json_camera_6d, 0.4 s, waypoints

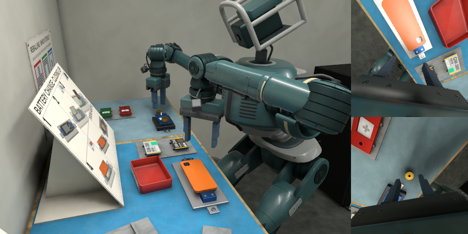R -69 -55 1157, 1 92 40, 50 -35 79, 47. L 71 64 780, 0 92 38, -88 -18 43, 70. Base. Camera 442, -1 -92 -39
{"right": {"position": [-0.069, -0.055, 1.157], "rotation": [-0.865, -0.196, 0.463, 0.503, -0.347, 0.792], "gripper": 0.047}, "left": {"position": [0.071, 0.064, 0.780], "rotation": [-0.467, 0.340, -0.817, -0.884, -0.176, 0.432], "gripper": 0.070}, "base": [0.000, 0.000, 0.000]}

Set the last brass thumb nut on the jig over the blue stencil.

{"right": {"position": [-0.070, -0.031, 1.168], "rotation": [-0.864, -0.196, 0.463, 0.503, -0.347, 0.792], "gripper": 0.035}, "left": {"position": [0.071, 0.064, 0.780], "rotation": [-0.467, 0.340, -0.816, -0.884, -0.176, 0.432], "gripper": 0.070}, "base": [0.000, 0.000, 0.000]}
